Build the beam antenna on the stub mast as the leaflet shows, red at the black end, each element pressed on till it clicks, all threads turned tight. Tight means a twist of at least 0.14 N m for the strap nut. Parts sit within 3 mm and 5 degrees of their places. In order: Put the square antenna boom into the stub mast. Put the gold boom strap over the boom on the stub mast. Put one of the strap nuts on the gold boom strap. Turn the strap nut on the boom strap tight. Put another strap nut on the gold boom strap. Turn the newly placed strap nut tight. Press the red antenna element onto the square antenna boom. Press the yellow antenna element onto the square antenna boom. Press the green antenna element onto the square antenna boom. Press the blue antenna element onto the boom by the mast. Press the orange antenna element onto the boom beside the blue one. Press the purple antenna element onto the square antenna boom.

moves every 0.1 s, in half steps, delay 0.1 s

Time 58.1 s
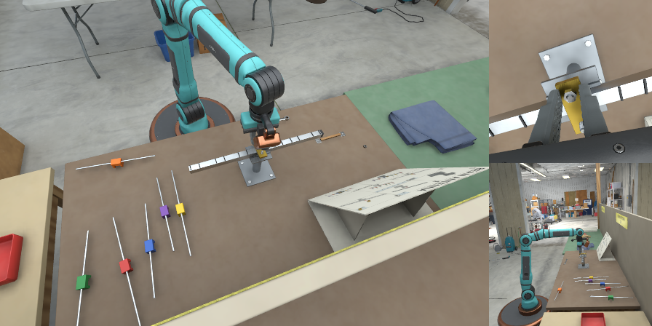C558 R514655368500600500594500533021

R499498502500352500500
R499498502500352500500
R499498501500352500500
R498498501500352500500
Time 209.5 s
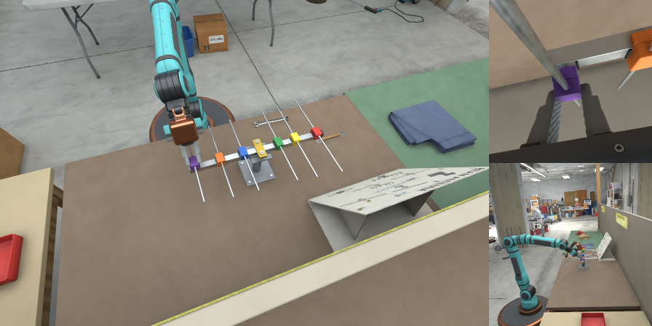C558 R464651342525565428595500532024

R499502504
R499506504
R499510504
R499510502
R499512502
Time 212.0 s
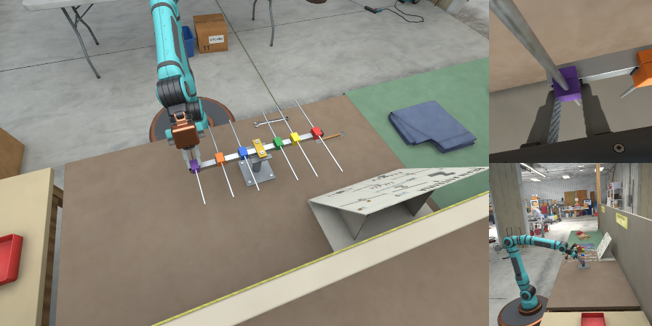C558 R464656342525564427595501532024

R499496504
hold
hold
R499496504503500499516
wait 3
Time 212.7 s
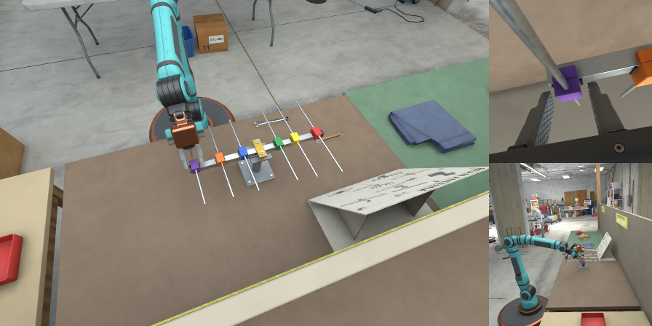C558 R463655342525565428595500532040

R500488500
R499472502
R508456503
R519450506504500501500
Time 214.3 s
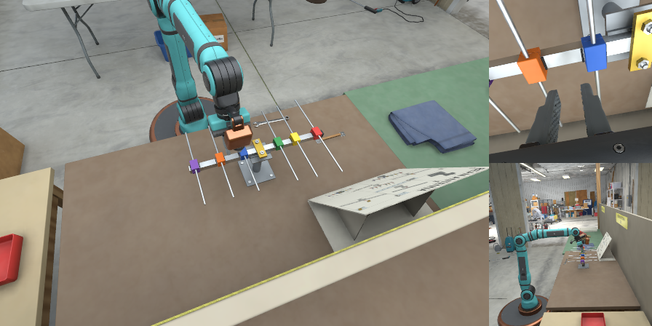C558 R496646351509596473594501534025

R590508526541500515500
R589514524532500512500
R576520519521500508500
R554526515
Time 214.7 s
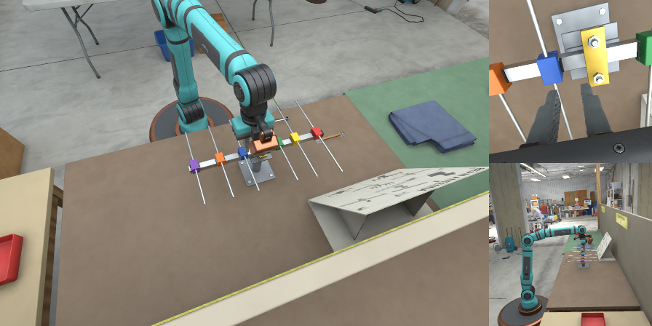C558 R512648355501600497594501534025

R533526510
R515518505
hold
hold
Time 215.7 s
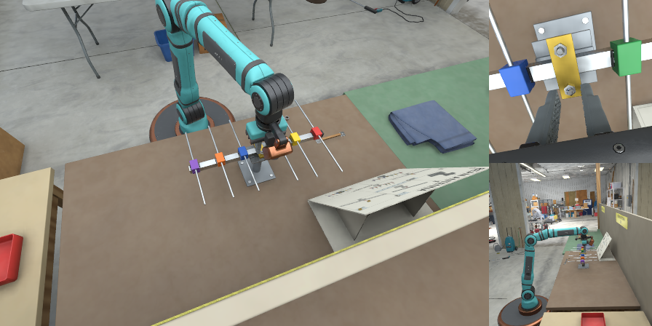C558 R518652356500600500594500535025

R497520501500496500500
R497514501
hold
hold
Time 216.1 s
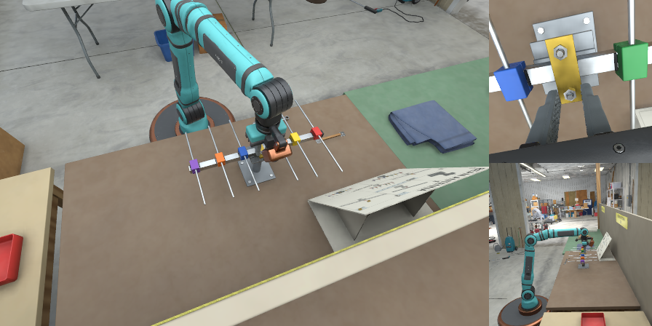C558 R518655356500600500593500536025

hold
R499498502501500498475
hold
hold
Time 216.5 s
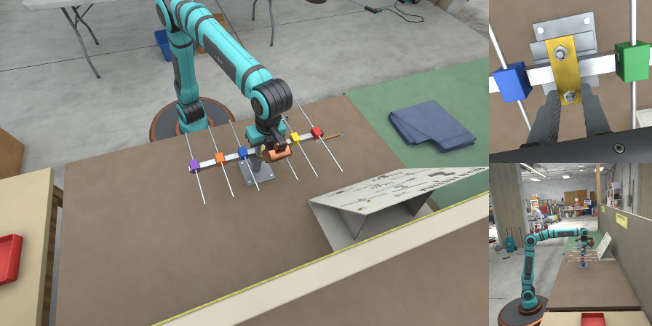C558 R518656356500600500593500536014

R499498502
R499498502500504500500
R499498502500520500500
R499498502500538500500
R499498502500554500500
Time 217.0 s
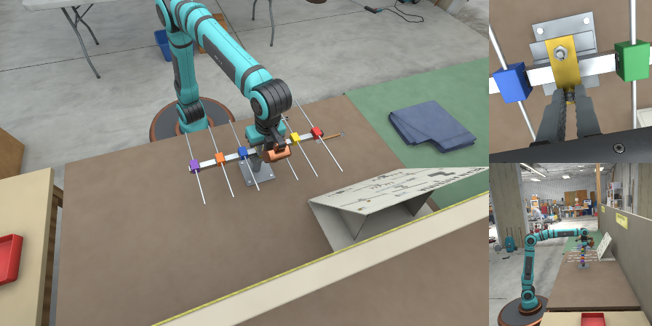C558 R518656356500600500595500532012

R499498502500558500500
R500498502500544500500
hold
hold
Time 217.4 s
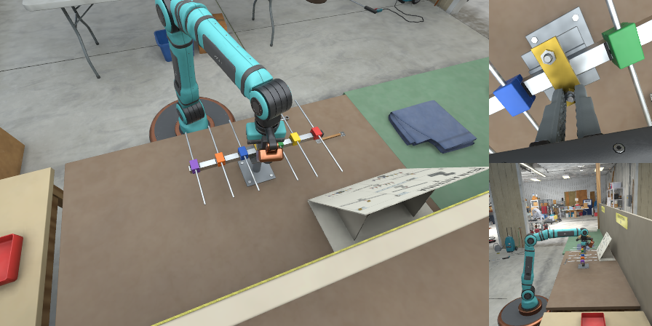C558 R518656356500600500600500507012

hold
hold
hold
R500498502500502500513
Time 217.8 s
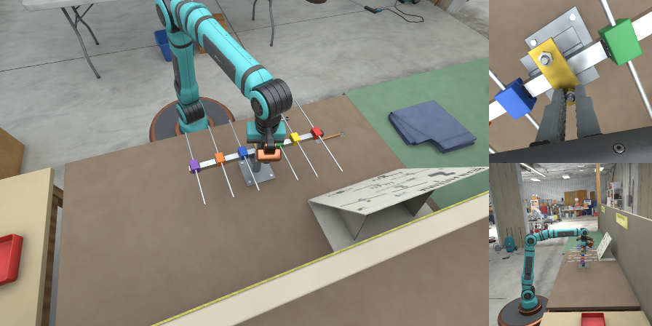C558 R518656356500600500600500503012

hold
hold
hold
R498492502
R498480502
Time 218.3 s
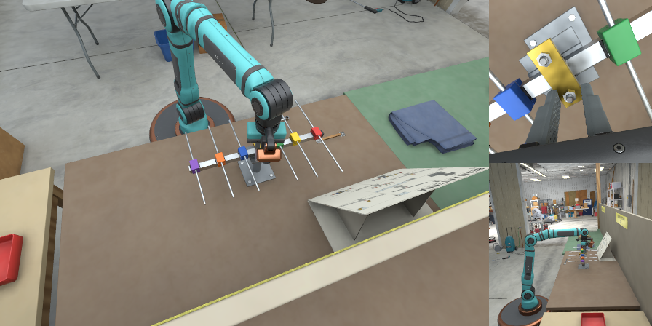C558 R518656356500600500600500502025

R496470508
R492466520500496500500
R485472536500492500500
R481482550498488498500
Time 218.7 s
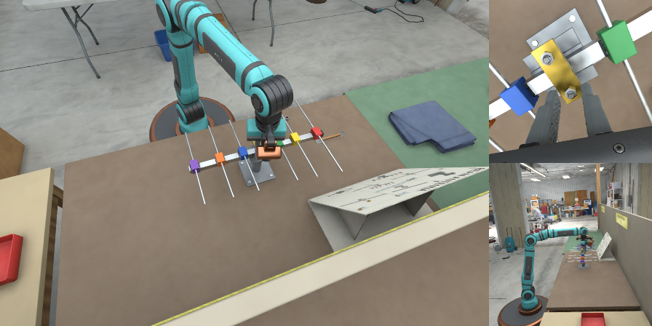C558 R518652358500600500600500503025

R480494555498488498500
R481510553500488500500
R485522539500490500500
R492530523500492500500
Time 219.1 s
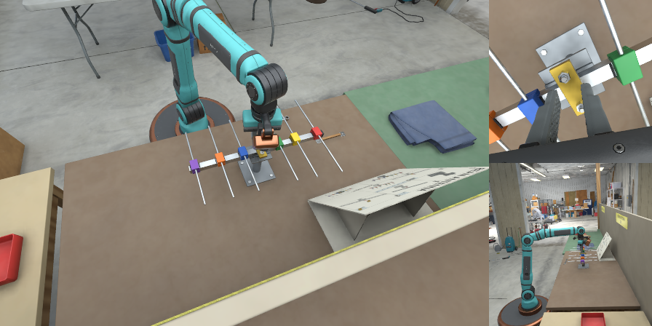C558 R515652366500600500600500510025

R495524512
R497514506500498500500
hold
hold
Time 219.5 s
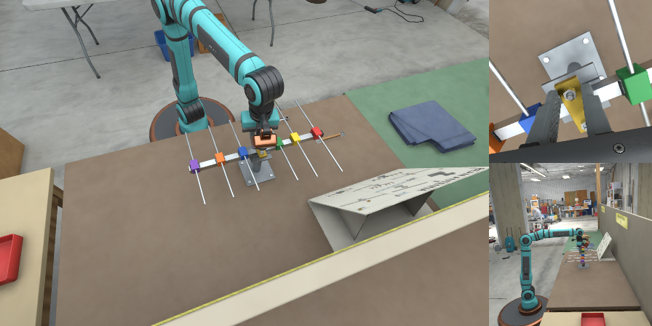C558 R514655368500600500599500512025

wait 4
R498498502
R496498502
hold
hold
hold
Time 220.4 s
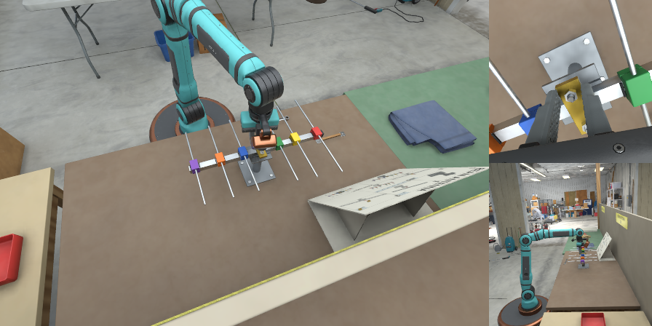C558 R514656368500600500599500512025

hold
R500498502500500500475
hold
hold
hold
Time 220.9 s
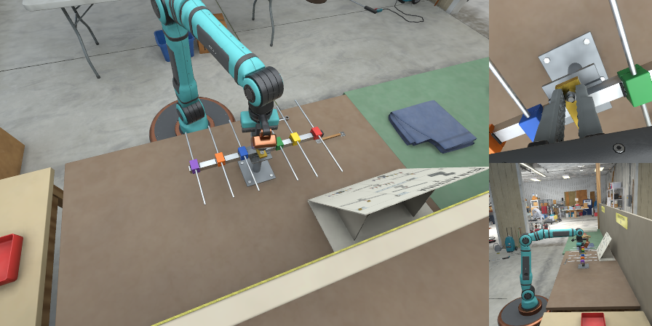C558 R514656368500600500599500512012

R498498502500510500500
R498498500500528500500
R498498500500546500500
R498498500500558500500
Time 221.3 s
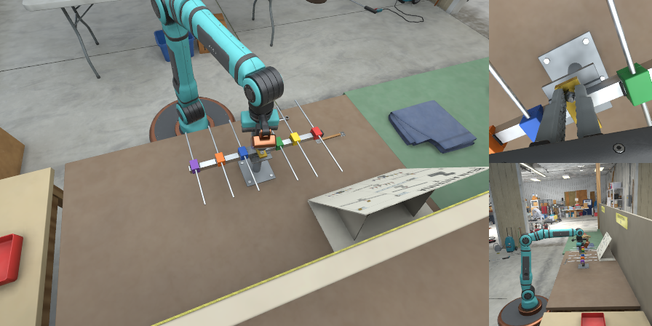C558 R514656368500600500600500505012

R498498500500552500500
R498498500500536500500
hold
hold
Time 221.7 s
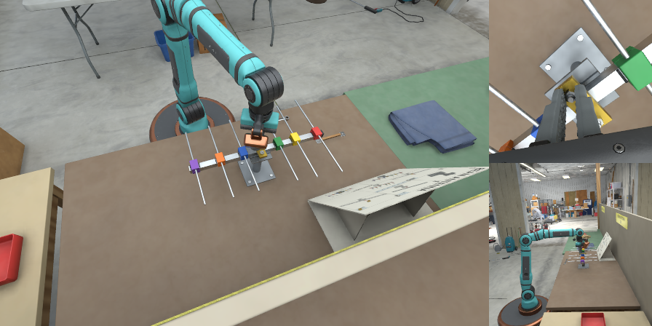C558 R514656368500600500598500481012

hold
hold
hold
R496498501500502500513
hold
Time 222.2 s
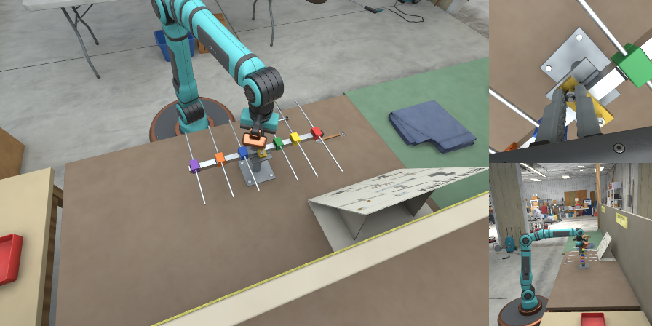C558 R514656368500600500598500478012

hold
hold
R499490502
R499478502
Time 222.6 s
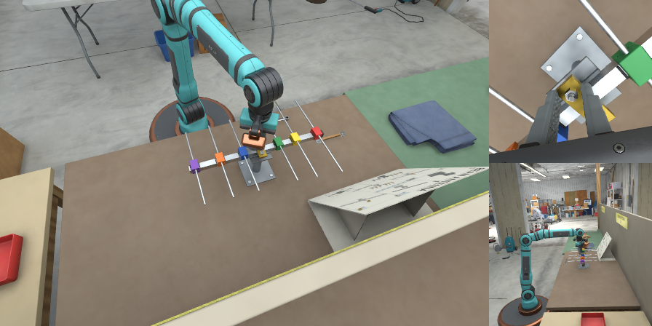C558 R514656368500600501597500478025

R499460502498500500500
R499440504
R496428507490494500540
R493426512480486503540
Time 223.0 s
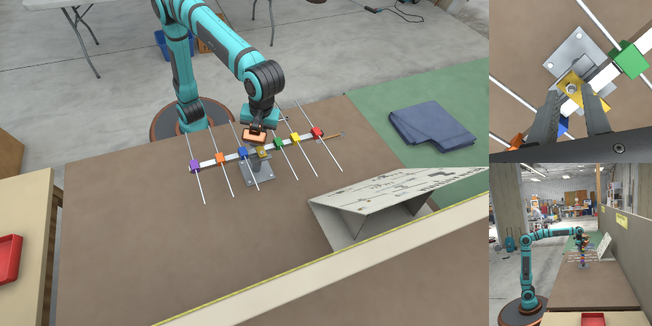C558 R514648368500600499598500478037

R488428519468478505540
R487432525460474506540
R485438533458472505532
R483442537458472504500
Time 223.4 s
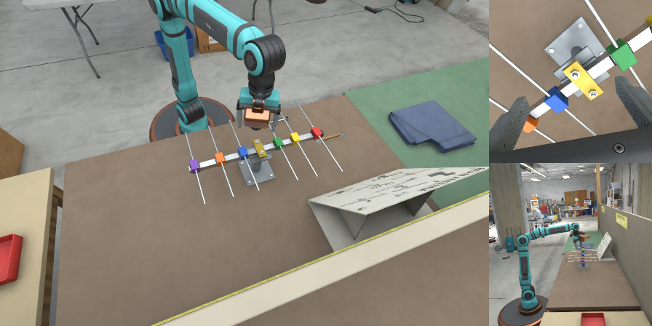C558 R512638371498598481600500491110

R482444542458472502500
R482446545456472498500
R483446546456472497500
R483448548456472495500
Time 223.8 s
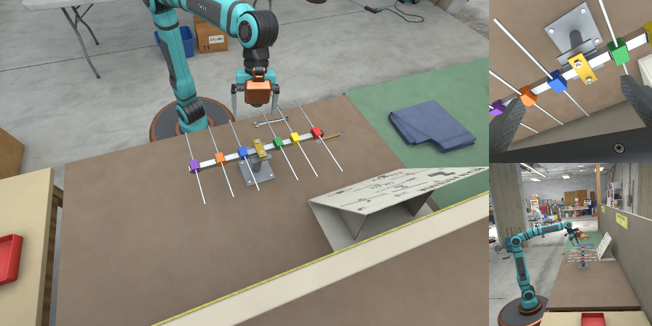C558 R510629378503591458600500506110

R483448549456472495500
R485448549458472494500
R485450548461472493500
R488452545463474491500
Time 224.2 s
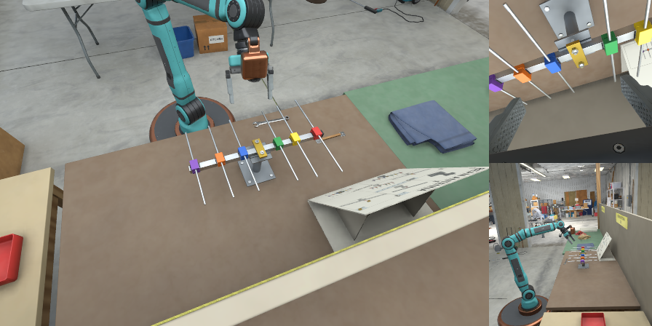C558 R507622385513579440598500521110

R490460539469478491500
R492468531475484492500
R494476521483488493500
R496486513
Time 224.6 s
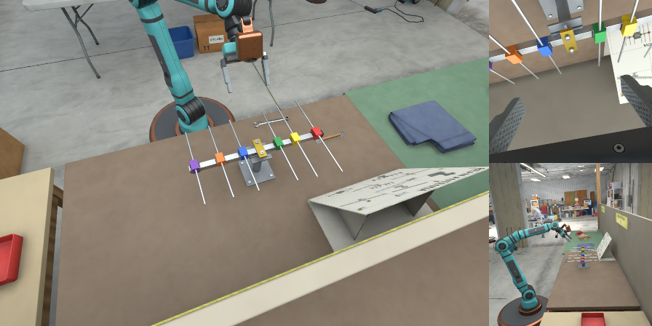C558 R506617390522569431595500531110

hold
hold
hold
hold
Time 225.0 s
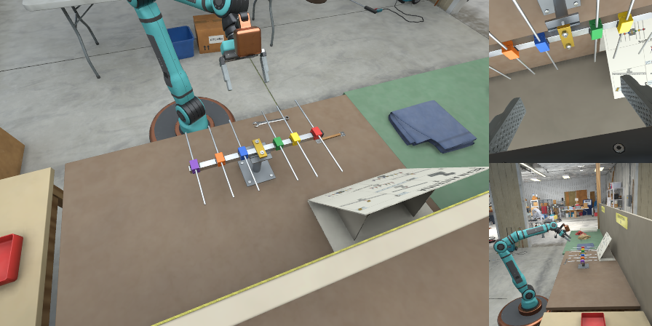C558 R506616391524567430594500533110

hold
hold
hold
hold
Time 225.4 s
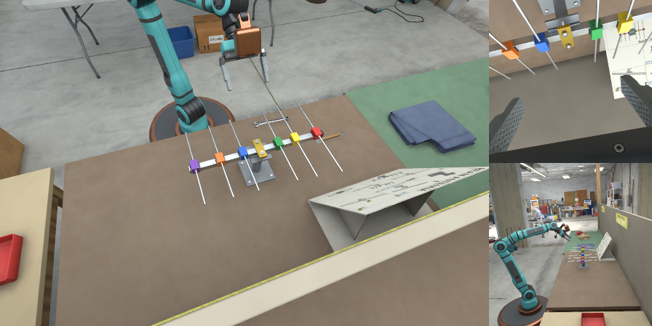C558 R506616391524567430594500533110

hold
hold
hold
hold
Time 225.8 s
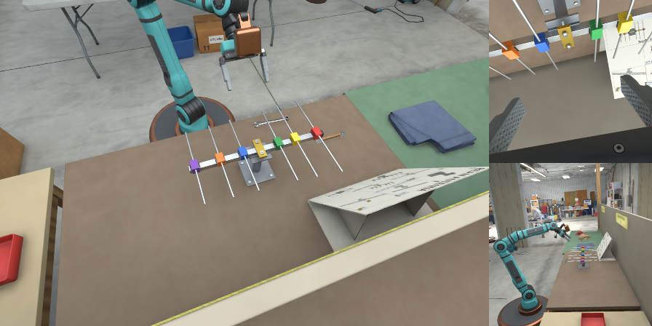C558 R506616391524567430594500533110

done
